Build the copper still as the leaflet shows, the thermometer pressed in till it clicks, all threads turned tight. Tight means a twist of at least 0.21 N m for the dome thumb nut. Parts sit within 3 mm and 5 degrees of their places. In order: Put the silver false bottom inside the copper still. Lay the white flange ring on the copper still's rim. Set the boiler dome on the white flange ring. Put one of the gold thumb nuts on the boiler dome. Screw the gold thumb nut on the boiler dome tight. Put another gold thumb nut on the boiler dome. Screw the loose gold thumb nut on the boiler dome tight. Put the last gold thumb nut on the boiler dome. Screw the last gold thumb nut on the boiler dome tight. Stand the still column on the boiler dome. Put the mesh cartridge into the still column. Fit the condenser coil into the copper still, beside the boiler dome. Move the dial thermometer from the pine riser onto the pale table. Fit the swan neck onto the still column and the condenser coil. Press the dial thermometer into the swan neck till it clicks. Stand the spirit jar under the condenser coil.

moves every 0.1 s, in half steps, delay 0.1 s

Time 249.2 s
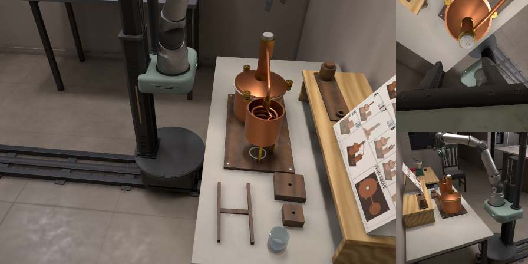C542 R570604532494598521426509433073e496570560

R538528504527514483500e505506490
R544526502529518479500e505506485
R548522497534522475500e501506483
R551518490537528473500e501508480
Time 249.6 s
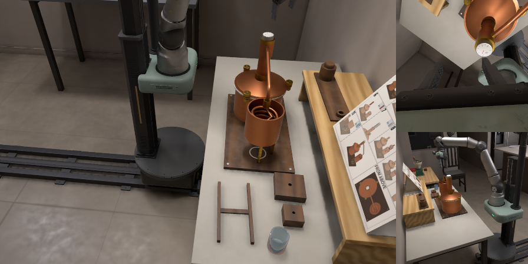C542 R578609533510591540422532446073e497571557

R557514482537534473500e500510478
R559508469539540472500e499510477
R558502453541544471500e499510477
R557498434544550472500e501512476
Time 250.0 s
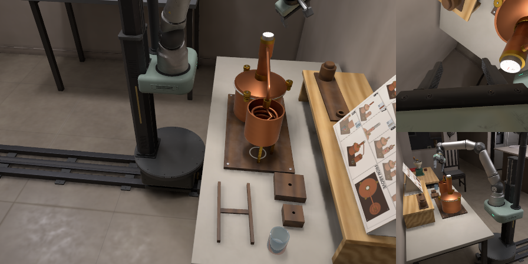C542 R590612529539572557422559479073e497573553

R552496416544556472500e499512477
R543498393544562472500e496512476
R529500373543566474500e496512476
R513506355542568477500e496512476
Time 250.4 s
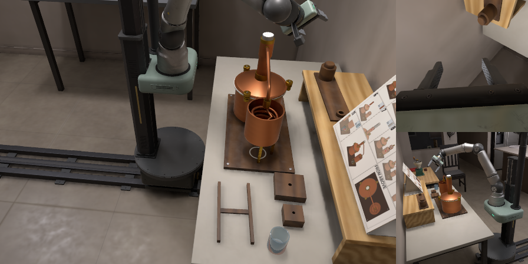C542 R602612511575541552439573531073e498576547

R494514341543570479500e496512476
R473522331543572482500e497512478
R454532327541572483500e496512479
R433540331540572484500e495512482
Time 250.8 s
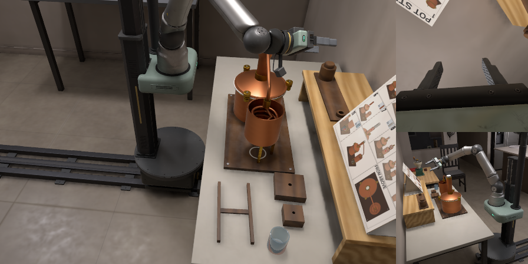C542 R601615477598516515478561576073e497579541

R414552339539570486500e495512482
R401556352536568489500e495510484
R391560366534564490500e495510484
R386562384532560491500e497510485
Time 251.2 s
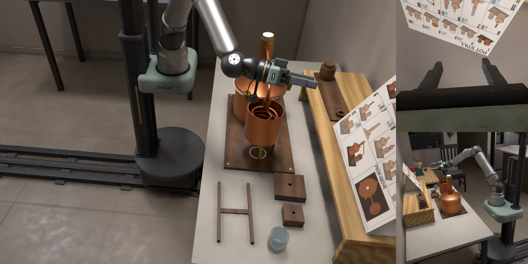C542 R583625442594508467528536589073e496582537

R386562402529554490500e498508487
R392560422526548492500e498508489
R397556438523544492500e499506491
R410546454519538492500
